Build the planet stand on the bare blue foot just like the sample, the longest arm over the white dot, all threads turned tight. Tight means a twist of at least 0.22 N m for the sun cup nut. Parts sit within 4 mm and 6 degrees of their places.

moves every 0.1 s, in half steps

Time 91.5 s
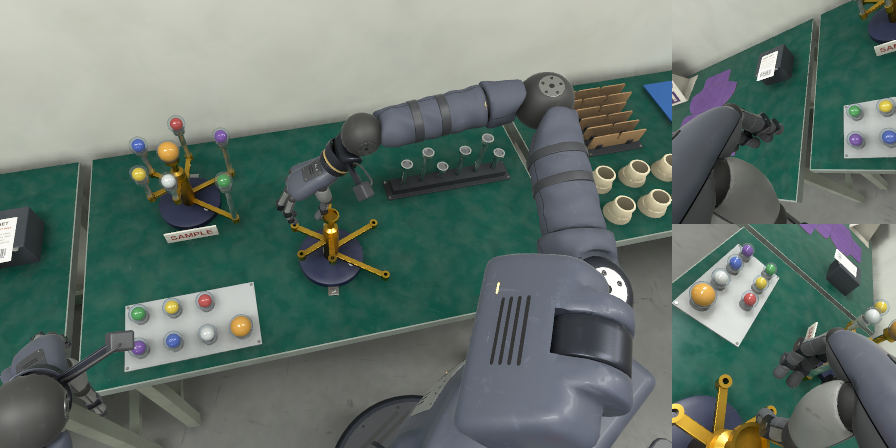C557 R487702387500600500402500480032t520529623i524576625m506576625r490540566l479539559e589644404 L410672297500600500567500426096t515512623i521394624m504394625r487393622l472396602e432670214

R537504501t490487501e529496499
R532504488t495483502
R524504476t501483502
R511502469t506488501
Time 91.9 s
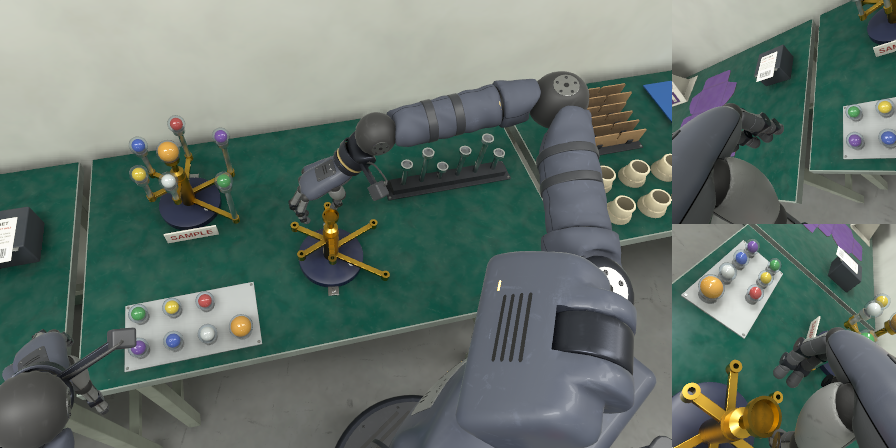C557 R493703386500600500402500480047t504515623i524576625m506576625r490540566l479539559e594643404 L410671297500600500567500425096t515512623i521394624m504394625r487393622l472396602e432670214

R499500467t509495501
R485500472t511501501
R476500479t511507501
R468498490t508512501
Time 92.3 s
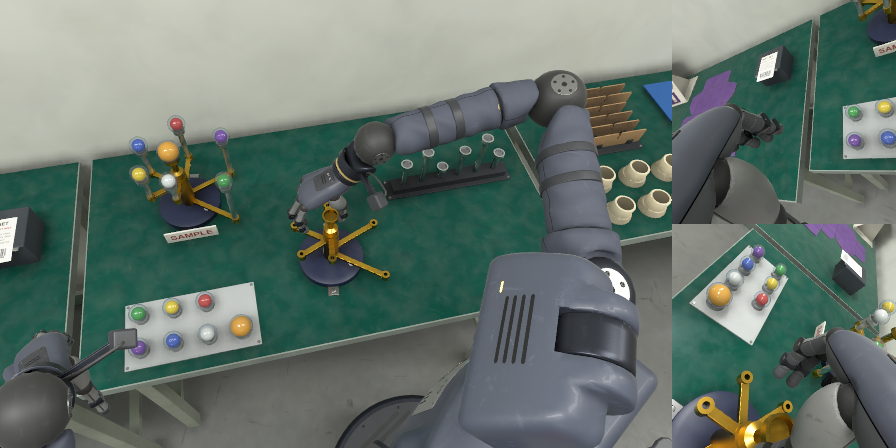C557 R491703381500600500402500480059t516502624i524576625m506576625r490540566l479539559e591642403 L411671297500600500567500425096t515512623i521394624m504394625r487393622l472396602e432670214

R464498505t503516501 L497502499
R471500522t498519500
R486500534t496516499
R504500538t492511499 L500500504
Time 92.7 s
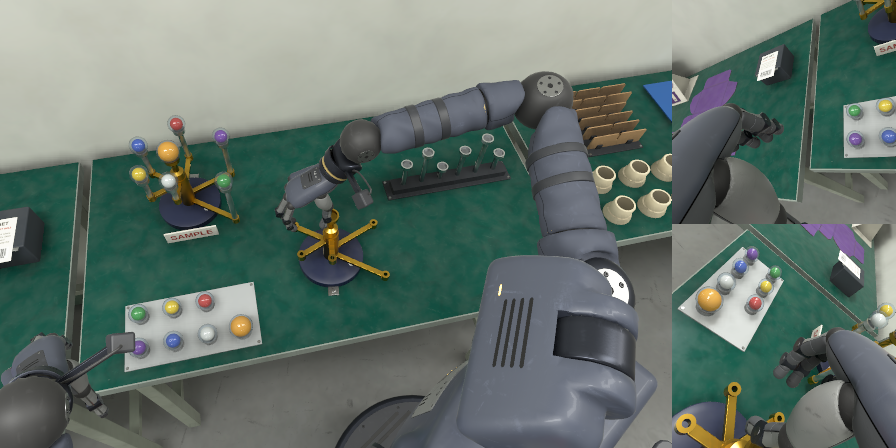C557 R486703383500600500402500481039t526522624i524576625m506576625r490540566l479539559e587643404 L410671296500600500567500426096t515512623i521394624m504394625r487393622l472396602e432670214

R521502532t491502500
R532504517t489496501e530500500
R535504502t489489502
R531506486t493484502
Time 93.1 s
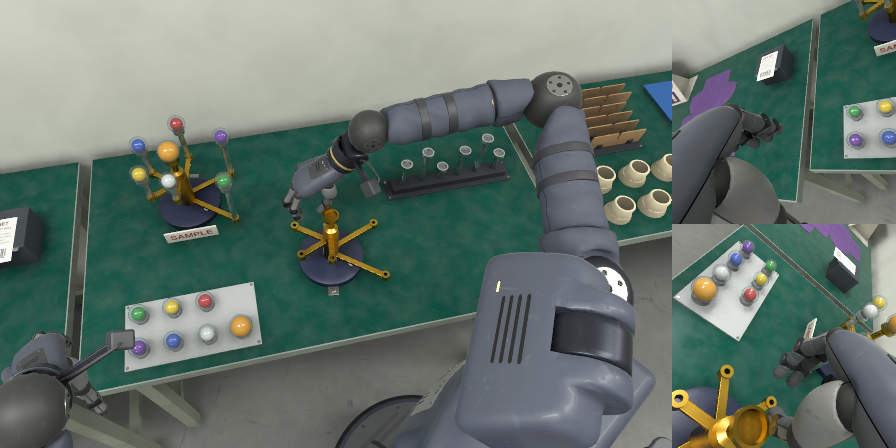C557 R490702387499600501402499480028t511534622i524576625m506576625r490540566l479539559e592643404 L410672297500600500567500426096t515512623i521394624m504394625r487393622l472396602e432670214

R527506479t499481503
R533502485t504481502
R537496492t511486502
R523494497t510495501
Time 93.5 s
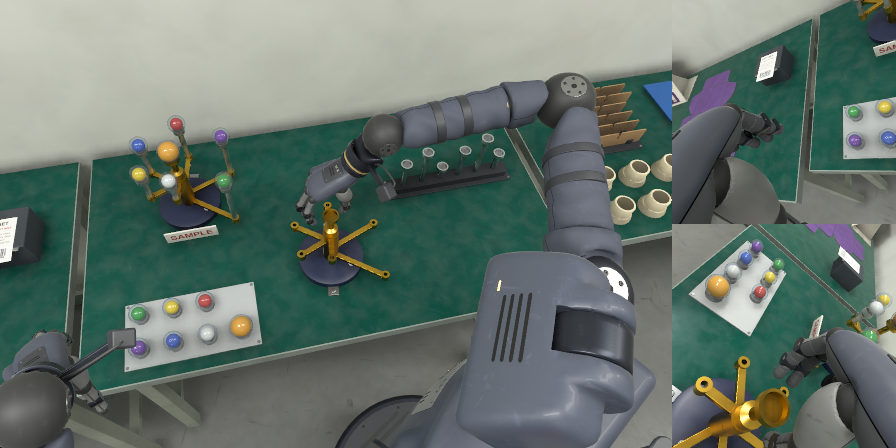C557 R497703385500600500402500480049t510512624i524576625m506576625r490540566l479539559e598644404 L410671297500600500567500425096t515512623i521394624m504394625r487393622l472396602e432670214

Rt505503500
Rt502506500
hold
R497500499t500503500
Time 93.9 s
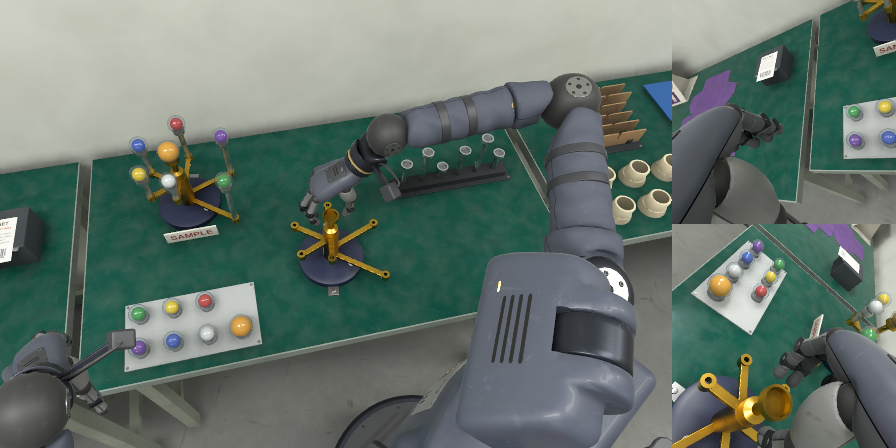C557 R497703385500600500402500480046t515516624i524576625m506576625r490540566l479539559e599644403 L410671297500600500567500425096t515512623i521394624m504394625r487393622l472396602e432670214

R485502497
R473504491
R477504485
R484502477
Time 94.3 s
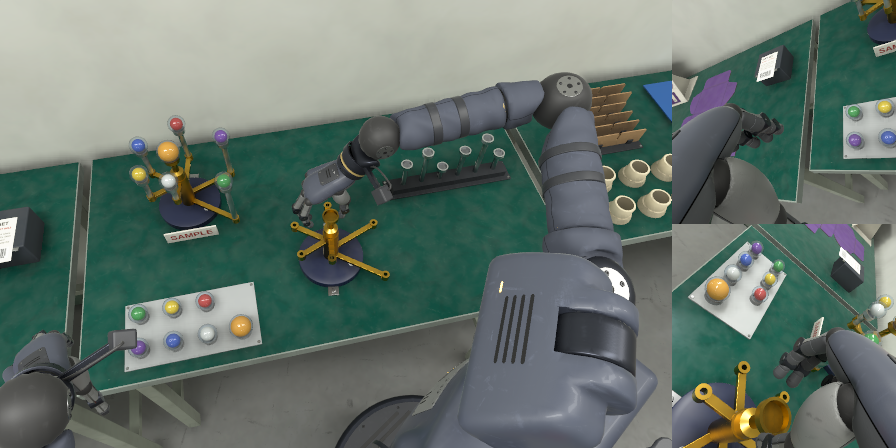C557 R494703384500600500402500480052t513509624i524576625m506576625r490540566l479539559e594643404 L410671297500600500567500425096t515512623i521394624m504394625r487393622l472396602e432670214

R483502475t502510500
R474500480t503514500e471488497
R465500493t502517499
R462500509t498519499
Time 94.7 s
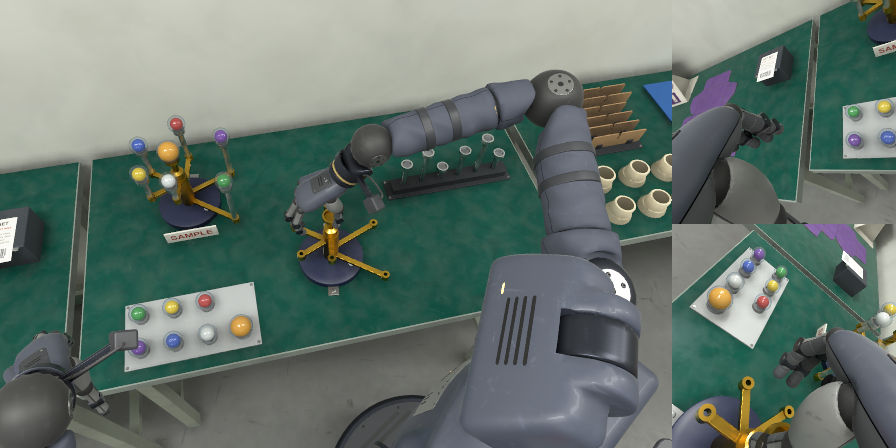C557 R490703380500600500402500480049t521512625i524576625m506576625r490540566l479539559e589642403 L411671297500600500567500425096t515512623i521394624m504394625r487393622l472396602e432670214

R474500527t494515498
R490502537t491509499
R508502532t495501500
R522500525t498496500
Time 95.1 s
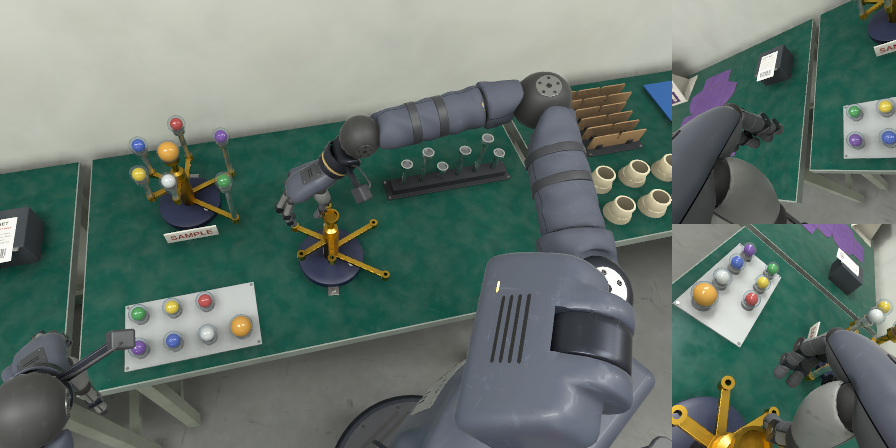C557 R486703386500600500402500480034t514528623i524576625m506576625r490540566l479539559e588644404 L410671297500600500567500426096t515512623i521394624m504394625r487393622l472396602e432670214

R528500510t500492501
R530500498t502489501
R528502485t504486502
R523502475499500498500t507487502
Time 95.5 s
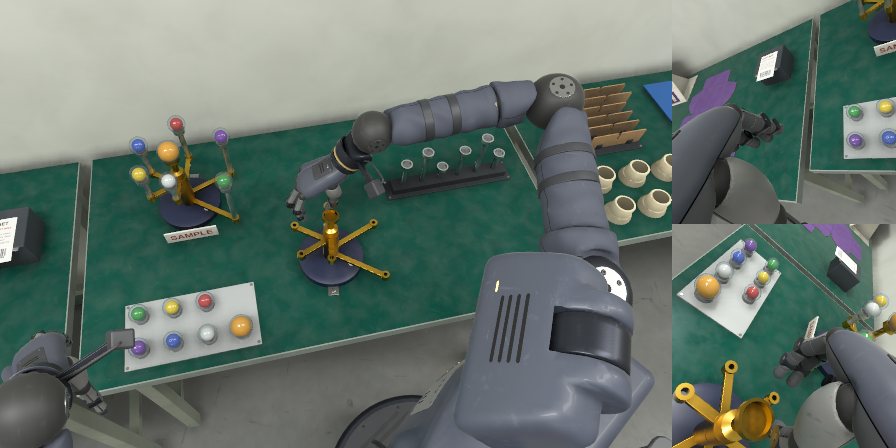C557 R491703387500600501402500480041t507521623i524576625m506576625r490540566l479539559e593644404 L410672297500600500567500426096t515512623i521394624m504394625r487393622l472396602e432670214

R512500467t511491502e501488497
R498500465t512498501e492484497
R482498469t510504500
R473500478t507508500
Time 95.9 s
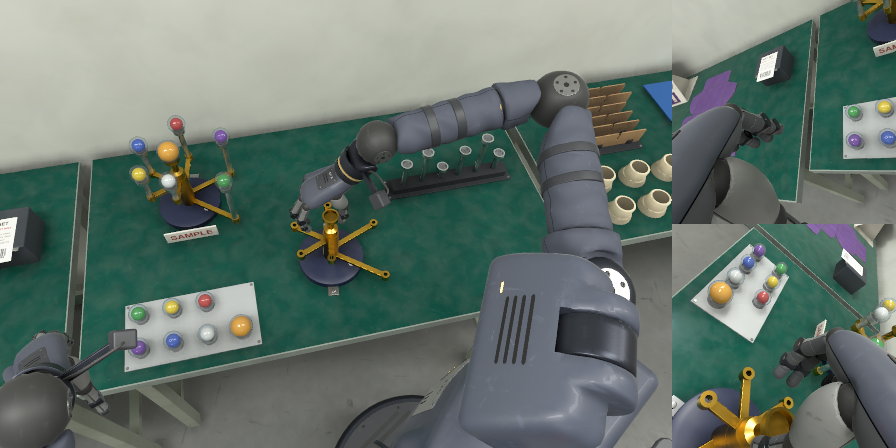C557 R492703381500600500402500480054t519507625i524576625m506576625r490540566l479539559e592642404 L410671297500600500567500425096t515512623i521394624m504394625r487393622l472396602e432670214

R468500494t502510500
R468500508t498510500
R474500525t497510500
R485500537t495507500
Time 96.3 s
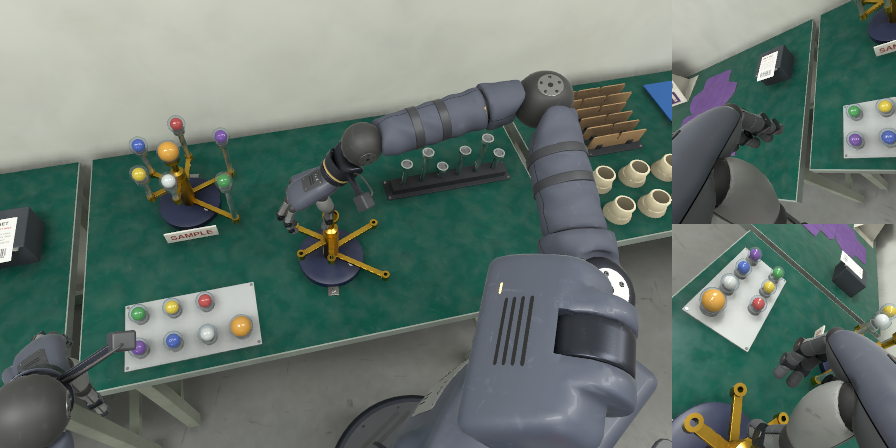C557 R487703381501600500402501480045t526516625i524576625m506576625r490540566l479539559e586643404 L410671297500600500567500426096t515512623i521394624m504394625r487393622l472396602e432670214

R504502538t492502500
R522504534t490497500
R534502518t489493500
R539502502t491489501
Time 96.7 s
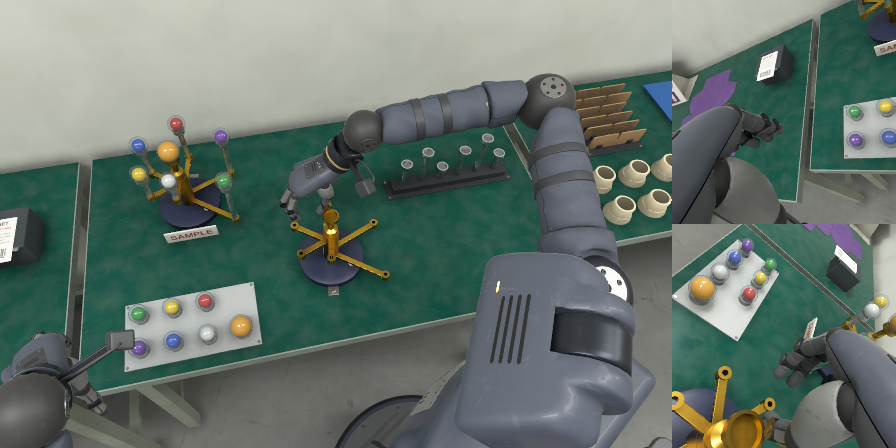C557 R487703388500600500402500480033t517528623i524576625m506576625r490540566l479539559e590645404 L410672297500600500567500426096t515512623i521394624m504394625r487393622l472396602e432670214

R532502483t496487501e526492498
R521500471t501489501
R509500466t505493501
R498500465t508498501
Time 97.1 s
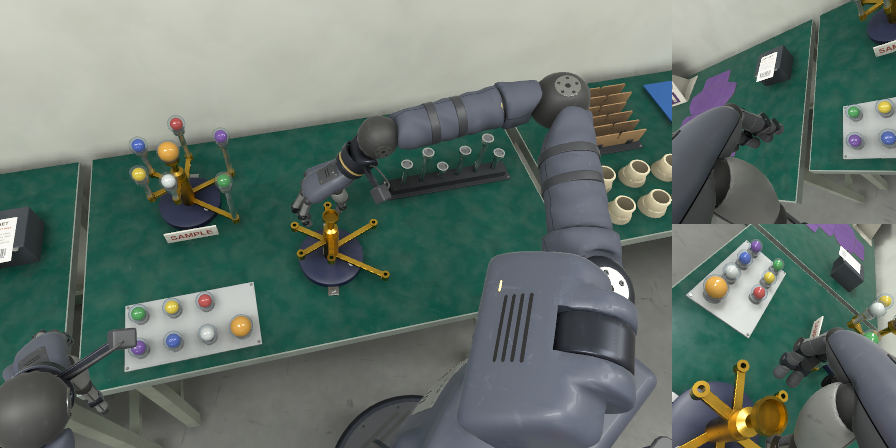C557 R494704384500600500402500480051t506511624i524576625m506576625r490540566l479539559e594643404 L410671297500600500567500425096t515512623i521394624m504394625r487393622l472396602e432670214

R483498468t510503501
R473498474t510508500
R463500490t508513500
R460500509t503516499
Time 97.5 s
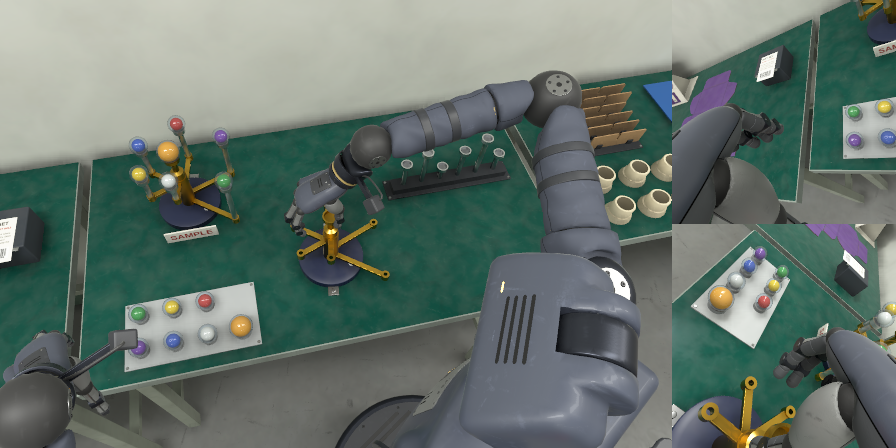C557 R490704380501600500402501480055t521507624i524576625m506576625r490540566l479539559e589642404 L411671297500600500567500425096t515512623i521394624m504394625r487393622l472396602e432670214

R469498527t498516499
R486500539t495511499
R507504539t493504500e510506502
R524502533t493499501e523504501
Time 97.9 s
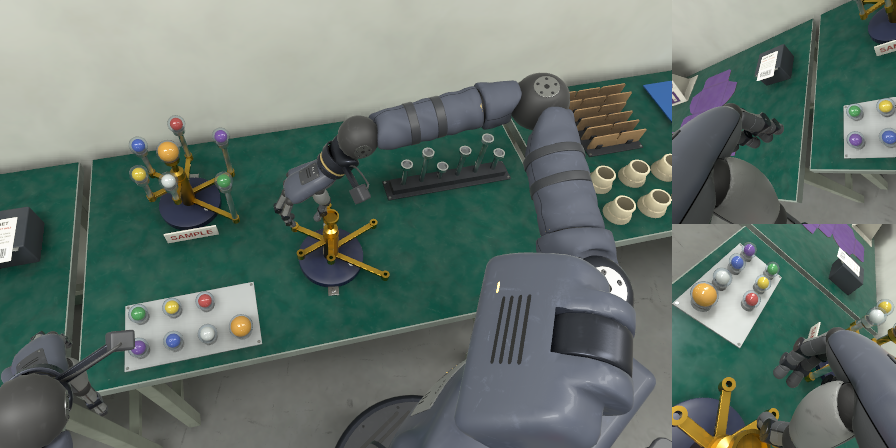C557 R485704385501600500402501480036t520525623i524576625m506576625r490540566l479539559e587644404 L410672297500600500567500426096t515512623i521394624m504394625r487393622l472396602e432670214

R532500515t494495501
R537500497t497493501
R529500483t500491501
R521502471t503489502
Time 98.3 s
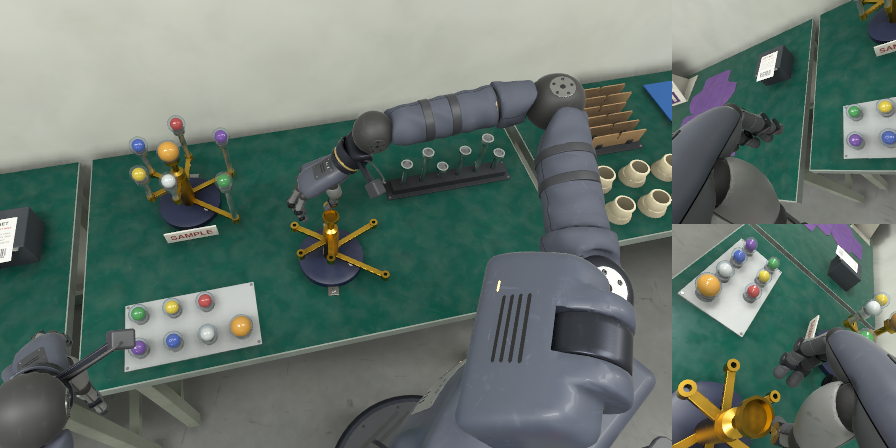C557 R491704388500600500402500480034t509527623i524576625m506576625r490540566l479539559e593644404 L410671297500600500567500426096t515512623i521394624m504394625r487393622l472396602e432670214

R513502464t507487502
R506500459t511488502
R489498461t515496502
R471496470t515505501
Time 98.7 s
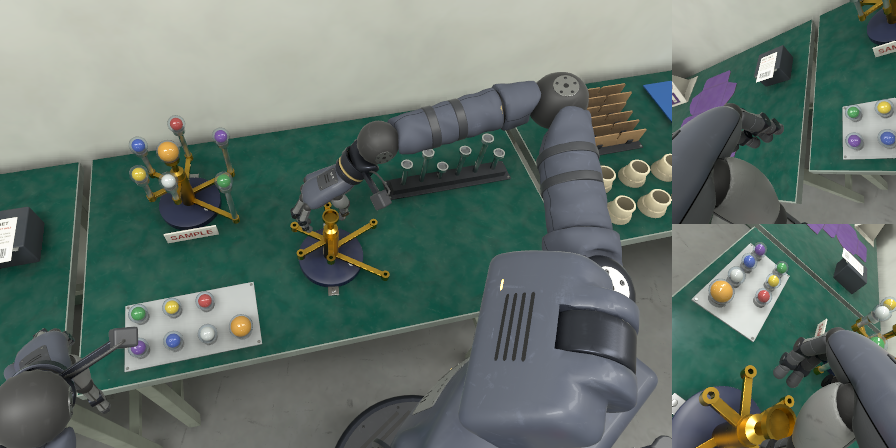C557 R494704382500600500402500480055t509507624i524576625m506576625r490540566l479539559e593643404 L411671298500600500567500425096t515512623i521394624m504394625r487393622l472396602e432670214

R461498491t510510500e465490498
R461500511t504511500e470492498
R474500529t500509500
R490500537
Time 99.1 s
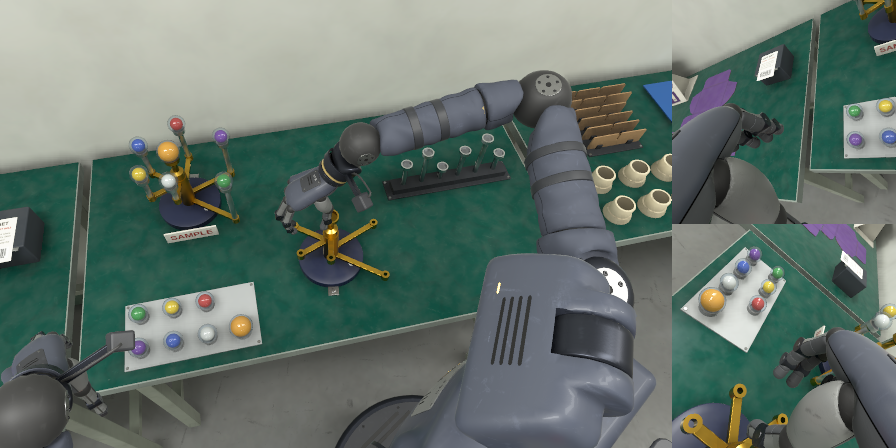C557 R486704381501600500402501480045t525516625i524576625m506576625r490540566l479539559e586642404 L410672297500600500567500426096t515512623i521394624m504394625r487393622l472396602e432670214

R507500539t495501500
R522502534t493496500
R534504518t491492501
R541506501t489487501
